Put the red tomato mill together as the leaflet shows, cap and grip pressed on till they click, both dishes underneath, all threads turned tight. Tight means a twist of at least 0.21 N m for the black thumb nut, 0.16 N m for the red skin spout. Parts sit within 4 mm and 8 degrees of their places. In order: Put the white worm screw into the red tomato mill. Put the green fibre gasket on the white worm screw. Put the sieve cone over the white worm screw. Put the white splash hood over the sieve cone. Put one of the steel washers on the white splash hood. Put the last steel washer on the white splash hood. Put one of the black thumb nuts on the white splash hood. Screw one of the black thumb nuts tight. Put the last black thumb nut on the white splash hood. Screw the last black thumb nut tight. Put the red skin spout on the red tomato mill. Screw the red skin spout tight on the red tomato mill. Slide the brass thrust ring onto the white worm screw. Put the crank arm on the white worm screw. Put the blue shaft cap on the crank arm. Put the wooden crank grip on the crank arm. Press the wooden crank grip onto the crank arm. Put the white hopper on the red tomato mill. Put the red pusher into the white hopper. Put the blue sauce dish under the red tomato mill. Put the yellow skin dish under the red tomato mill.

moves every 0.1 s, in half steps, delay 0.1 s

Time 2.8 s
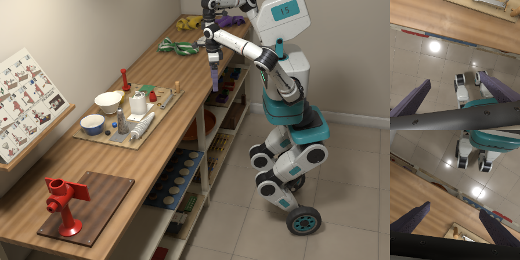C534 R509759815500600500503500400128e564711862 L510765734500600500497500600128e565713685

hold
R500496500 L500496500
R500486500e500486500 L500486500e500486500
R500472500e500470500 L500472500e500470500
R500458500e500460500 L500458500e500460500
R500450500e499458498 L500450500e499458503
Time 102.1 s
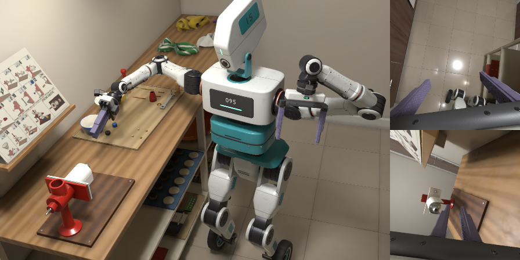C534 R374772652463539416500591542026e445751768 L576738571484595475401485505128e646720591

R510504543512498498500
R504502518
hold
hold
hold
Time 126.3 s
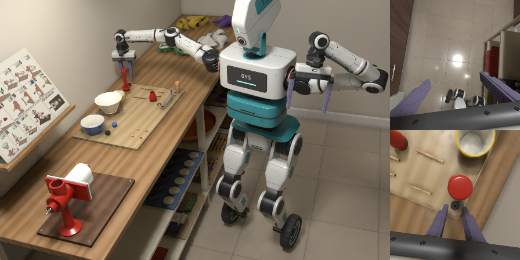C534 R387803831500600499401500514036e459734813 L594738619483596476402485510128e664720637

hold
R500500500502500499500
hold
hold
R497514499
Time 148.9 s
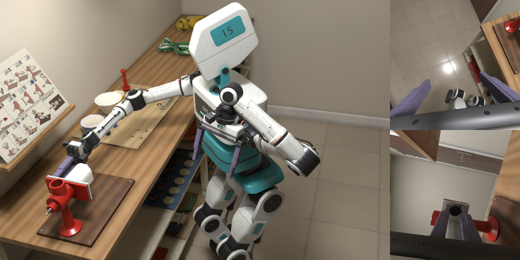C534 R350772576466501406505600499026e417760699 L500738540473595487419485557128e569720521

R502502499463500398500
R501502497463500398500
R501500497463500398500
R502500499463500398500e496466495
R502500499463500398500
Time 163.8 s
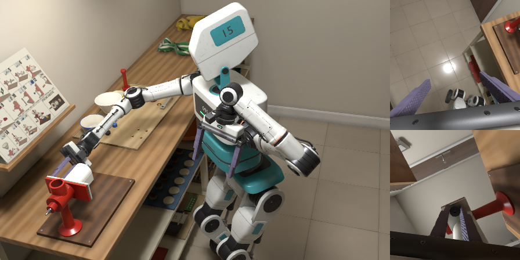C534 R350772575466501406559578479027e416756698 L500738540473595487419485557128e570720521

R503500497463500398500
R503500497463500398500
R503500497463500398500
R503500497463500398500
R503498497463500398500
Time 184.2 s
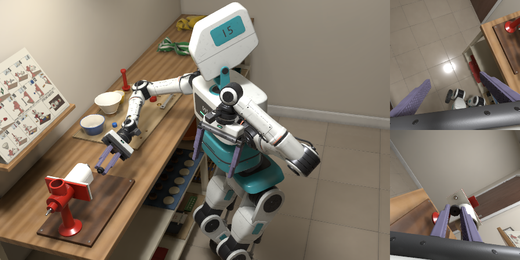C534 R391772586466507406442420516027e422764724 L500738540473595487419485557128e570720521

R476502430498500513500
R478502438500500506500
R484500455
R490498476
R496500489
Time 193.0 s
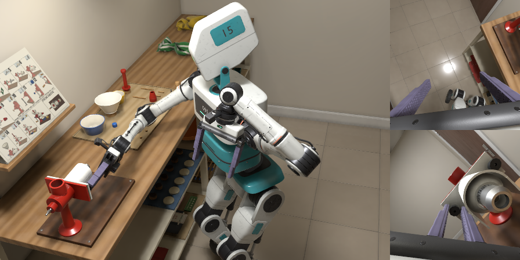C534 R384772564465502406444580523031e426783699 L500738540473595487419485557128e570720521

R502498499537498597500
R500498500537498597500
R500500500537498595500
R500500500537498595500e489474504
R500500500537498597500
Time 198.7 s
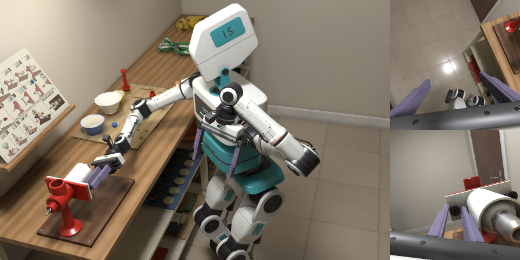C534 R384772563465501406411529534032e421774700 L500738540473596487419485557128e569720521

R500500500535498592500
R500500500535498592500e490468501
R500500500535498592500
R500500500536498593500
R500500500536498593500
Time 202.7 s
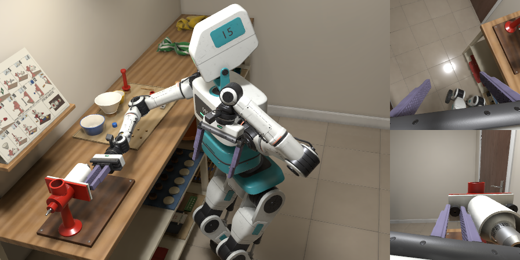C534 R384772563466502406410526534025e419770701 L500738540473596487419485557128e569720521

R504502499464502407500
R504502499466502406500
R504502499467502408500
R506502498467502408500
R506500498466504406500
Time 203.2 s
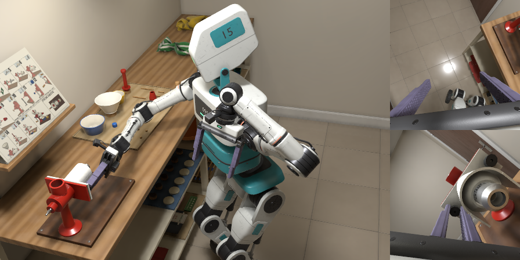C534 R384772563466502406468594513025e423779700 L500738540473596487419485557128e569720521

R506500498466502406500
R506500498466502412510
R506500498479502446506
hold
R506500498499498498500
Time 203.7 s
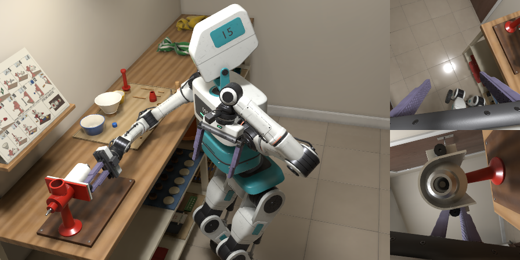C534 R384772563465502406536593488025e428787697 L500738540473596487419485557128e569720521

hold
hold
R498504501502500508500
R500502500516500543500
R500500500530500581500
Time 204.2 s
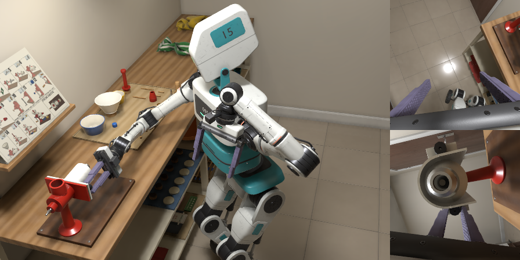C534 R384772563466502406530595491031e428787697 L500738540473595487419485557128e569720521

R499498498537498595500
R500500500537498597500
R498500501537500597500
R500500500537498597500e489474506
R500500500537498597500
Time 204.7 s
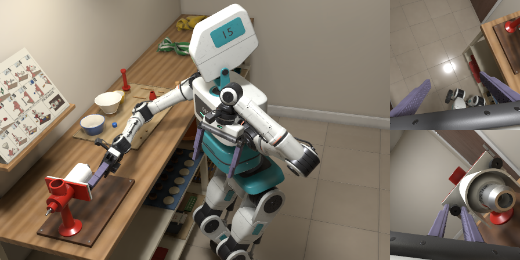C534 R384772563465502406444579523031e423779699 L500738540473595487419485557128e569720521

R500500500537498597500
R502500499537498595500
R500500500537498595500
R500500500537498597500
R500498500537498597500
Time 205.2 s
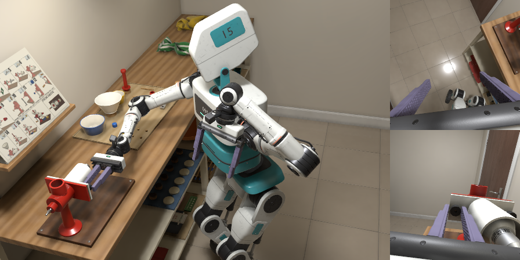C534 R384772563465502406407492535031e420770700 L500738540473596487419485557128e569720521

R500500500537498595500
R500500500537498595500
R500500500537498595500
R500500500537498597500
R500500500537498597500
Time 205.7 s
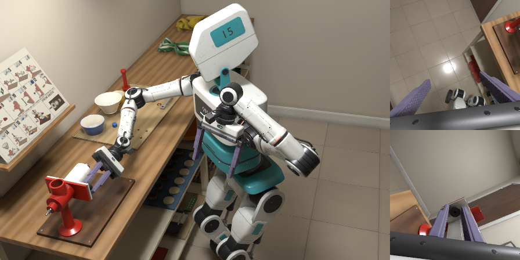C534 R384772563465501406455412515031e416758700 L500738540473595487419485557128e569720521

R500500500537498595500
R501500497537498595500
R499500498537500597500
R500500500537500597500
R500500500535498590500
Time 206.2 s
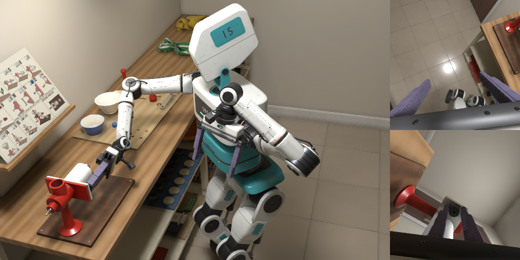C534 R384772563465501406546413482031e415743695 L500738540473595487419485557128e569720521

R500500500521500554500
R498498501506500519500
R502500499501500502500
R502500499499500498469
hold
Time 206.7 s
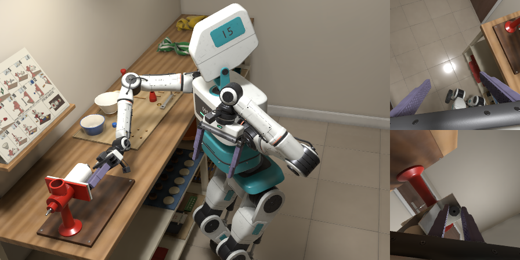C534 R384772563465501406572436473032e416735692 L500738540473596487419485557128e569720521

hold
hold
hold
hold
R504498499485500461500
R504498499470500419500
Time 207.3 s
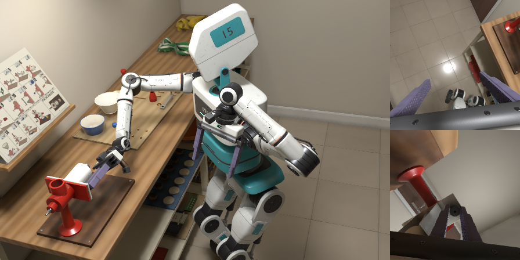C534 R384772563465501406569433473027e416735692 L500738540473596487419485557128e569720521

R504498499464502407500
R504498499463502405500
R504498499463502405500
R503498497463500405500
R503498497463500405500
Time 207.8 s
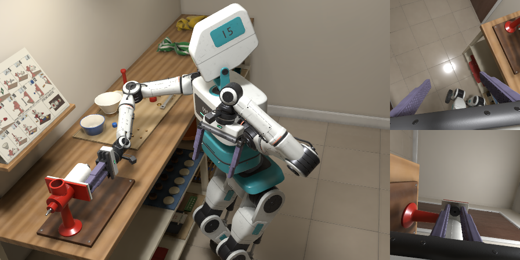C534 R384772563465502406490401502027e415749698 L500738540473596487419485557128e569720521

R504500499463502405500
R504500499461502405500
R503500497461502405500
R503500497463500405500
R504500499464500407500
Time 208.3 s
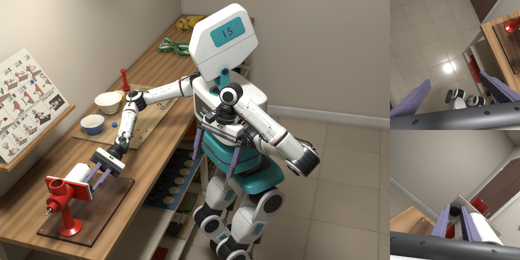C534 R384772563465502406418452530027e417762700 L500738540473595487419485557128e569720521

R504500499464502407500
R504500499463502405500
R504500499461502405500
R504500499463504405500
R504500499463502405500
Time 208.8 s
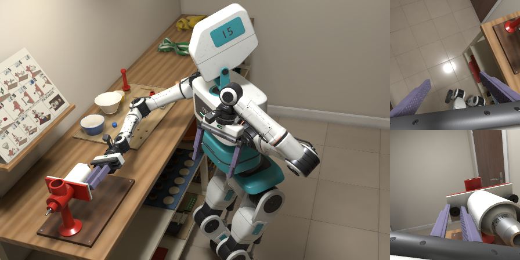C534 R384772563465501406416543532027e420772700 L500738540473596487419485557128e569720521

R505500496463502405500
R505500496463502405500
R506500498463502405500
R506500498465502404500
R505500496465500404500
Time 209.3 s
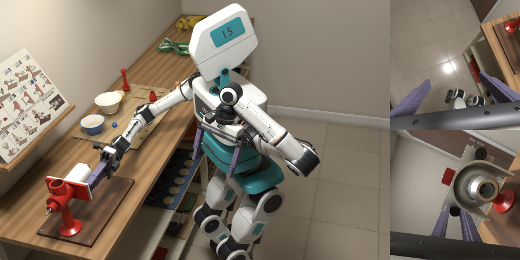C534 R384772563464502407485599507027e425781699 L500738540473596487419485557128e569720521

R505500496463500405500
R505500496465500410510
R506500498478500444505
hold
hold
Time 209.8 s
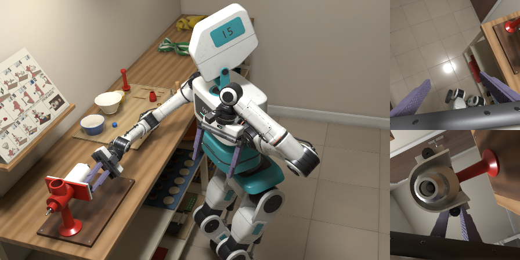C534 R384772563465502406552584482032e429789696 L500738540473596487419485557128e569720521

R500500500502500506500
R498500501515500539500
R498500501528500575500
R500500500535498592500
R500500500536498593500
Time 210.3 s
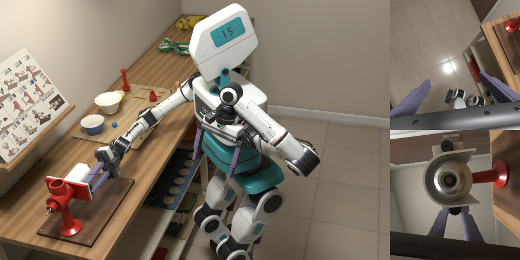C534 R384772563465502406517598495032e428786697 L500738540473595487419485557128e569720521

R498500501536498593500
R500502500536498593500
R500500500535498592500
R500500500535498592500
R500500500535498592500
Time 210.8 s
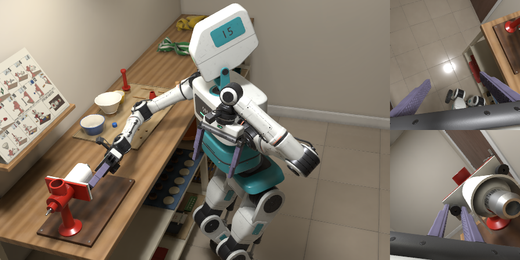C534 R384772563465502406434570526032e422777699 L500738540473595487419485557128e569720521

R500500500533498592500e490478503
R500498500534498594500
R500498500536498593500
R502498499535500592500
R502500499535500592500
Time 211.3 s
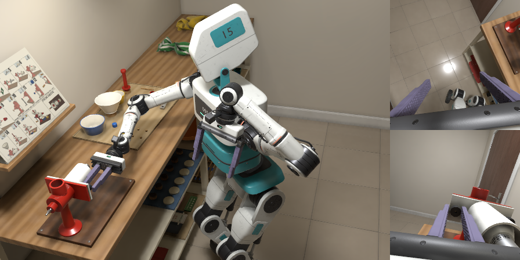C534 R384772563465501406408482534032e419768700 L500738540473596487419485557128e569720521

R500500500535498592500
R500498500535498592500
R500500500536498593500
R502500499536498593500
R500502500535498592500
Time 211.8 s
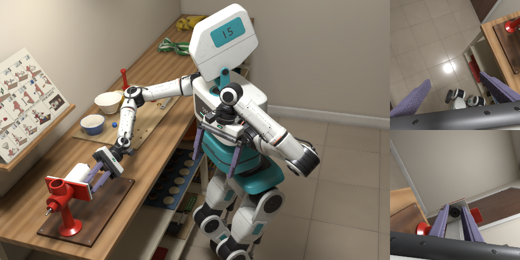C534 R384772563465501406461409514032e416756699 L500738540473595487419485557128e569720521

R499502498535498592500
R497500499535500592500
R500500500535500592500
R502500499536498593500
R500500500534498586500
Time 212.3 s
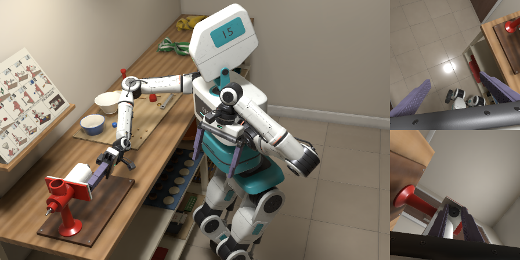C534 R384772563466501406547413482032e415741694 L500738540473595487419485557128e569720521

R498498501521500552500
hold
R500498500501500502500
R500498500500500500468
hold
hold
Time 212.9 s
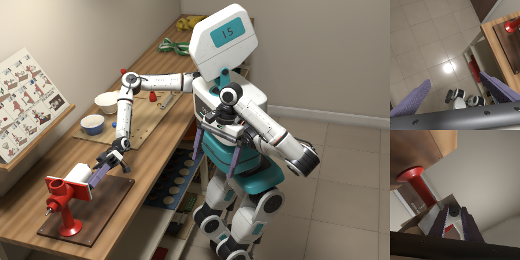C534 R384772563466502406572436473032e416734691 L500738540473596487419485557128e569720521

hold
hold
hold
R504498499483500461500
R504498499469502422500
R504498499464502407500
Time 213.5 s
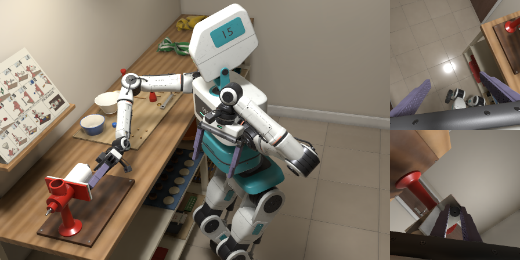C534 R384772563465502406557421477027e416736692 L500738540473596487419485557128e569720521

R504498499463500405500
R504498499463502405500
R504498499463502405500
R504498499461502405500
R504500499461502405500
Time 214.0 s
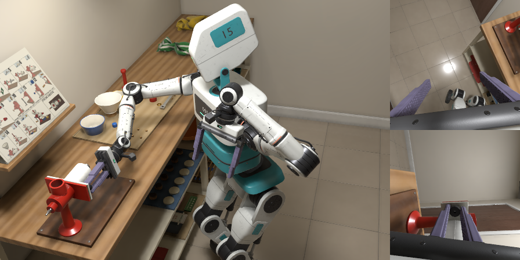C534 R384772563465502406472405509027e415750698 L500738540473596487419485557128e569720521

R504500499462500407500
R504500499462500407500
R504500499463502405500
R504502499463502405500
R504502499464502407500
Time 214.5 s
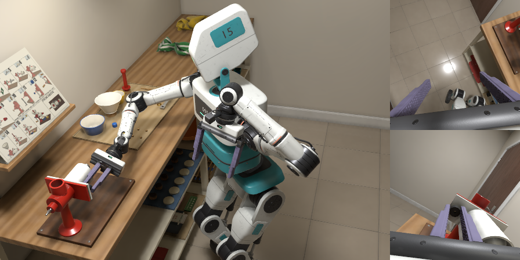C534 R384772563465502406411469533027e417763700 L500738540473596487419485557128e569720521

R504502499464502407500
R504502499463502405500
R506502498463504405500
R506502498463504405500
R506502498463502405500
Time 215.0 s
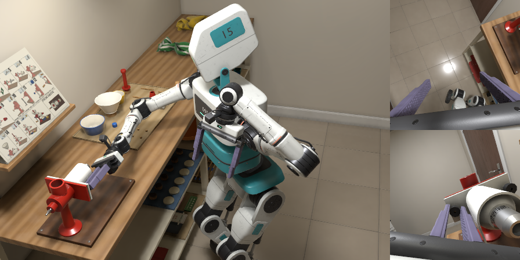C534 R383772563465501406425560529027e421774700 L500738540473596487419485557128e569720521

R506502498465500404500
R508502498465500404500
R508500498464502407500
R508500498464502407500
R507500496463500405500e526540483
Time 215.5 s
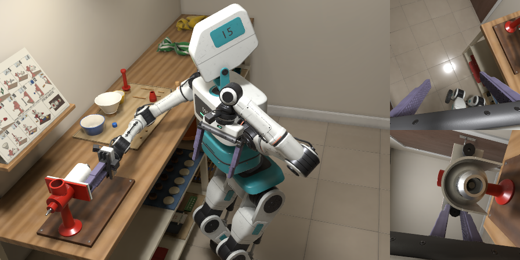C534 R383772563464502407503600501027e425783698 L500738540473596487419485557128e569720521

R507500496465500410510e528538483
R508500498479500446504e519526488
R508498498492498482500e509512495
Re504506499
hold
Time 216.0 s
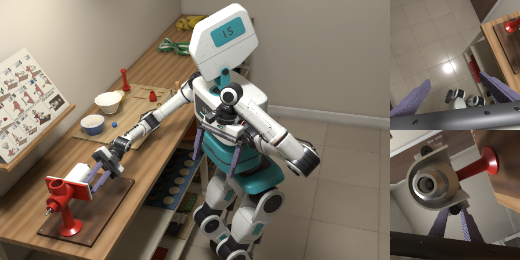C534 R384772562466502406552583483031e430790695 L500738540473595487419485557128e569720521

hold
R500502500502500506500
R500502500515500539500
R500500500528500575500
R500500500533498592500
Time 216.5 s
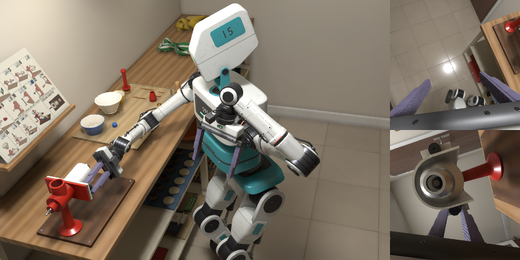C534 R384772562465502406534593489031e429789695 L500738540473596487419485557128e569720521

R500500500536498593500
R498500501536498593500
R500498500536498593500
R498500501536500593500
R502500499535498592500
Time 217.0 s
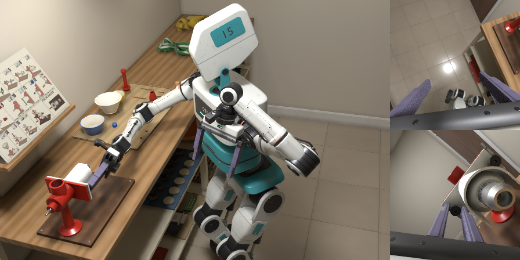C534 R384772562465502406448582521031e423779699 L500738540473595487419485557128e569720521

R500500500535498592500
R500498500534498594500
R502498499533498592500
R502498499535498592500
R502498499536498593500
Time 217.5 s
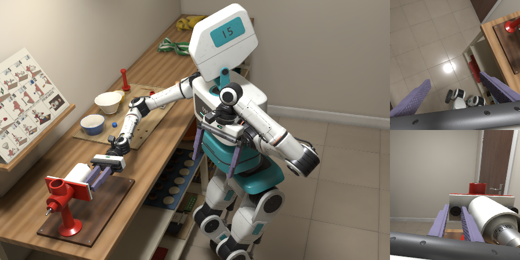C534 R384772562465501407407502535031e420771700 L500738540473596487419485557128e569720521

R502498499536498593500
R502500499535498592500
R500500500535498592500
R500500500535498592500
R500500500535500592500
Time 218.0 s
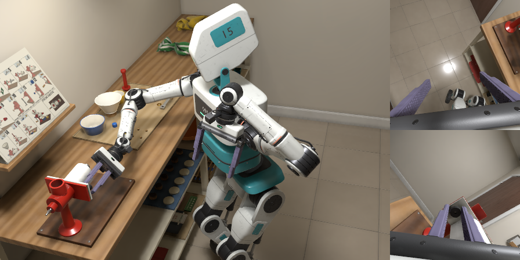C534 R384772562465501406445419520031e417759699 L500738540473595487419485557128e569720521

R499500498535500592500
R499500498536498593500
R500502500536498593500
R500500500535498592500
R500500500535500592500
